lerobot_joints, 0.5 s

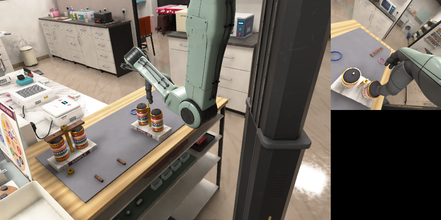R joints 43 0 115 -38 -105 69, 293 -360 205, 1 -1 -100, -58 -82 0, 77, tips 19 8 149, 28 104 150, 5 104 150, -16 104 146. Torso joints 838. Base. Camera 120 630 723, 12 -85 -51, -99 -10 -7
{"j1.pos": 42.8, "j2.pos": 0.0, "j3.pos": 114.7, "j4.pos": -38.2, "j5.pos": -104.8, "j6.pos": 69.3, "grip.pos": 66, "thumb_x.pos": 19.0, "thumb_y.pos": 8.4, "thumb_z.pos": 148.5, "index_x.pos": 27.9, "index_y.pos": 104.0, "index_z.pos": 149.6, "middle_x.pos": 4.5, "middle_y.pos": 104.3, "middle_z.pos": 149.7, "ring_x.pos": -16.0, "ring_y.pos": 103.9, "ring_z.pos": 145.8, "t1.pos": 838.2, "forward.pos": 0.0, "left.pos": 0.0, "turn_left.pos": 0.0}

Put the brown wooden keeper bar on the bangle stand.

{"j1.pos": 47.7, "j2.pos": 2.3, "j3.pos": 112.9, "j4.pos": -37.3, "j5.pos": -102.5, "j6.pos": 65.2, "grip.pos": 67, "thumb_x.pos": 19.1, "thumb_y.pos": 8.4, "thumb_z.pos": 148.5, "index_x.pos": 26.9, "index_y.pos": 104.3, "index_z.pos": 149.7, "middle_x.pos": 5.5, "middle_y.pos": 104.6, "middle_z.pos": 149.8, "ring_x.pos": -15.9, "ring_y.pos": 104.6, "ring_z.pos": 145.8, "t1.pos": 838.2, "forward.pos": 0.0, "left.pos": 0.0, "turn_left.pos": 0.0}
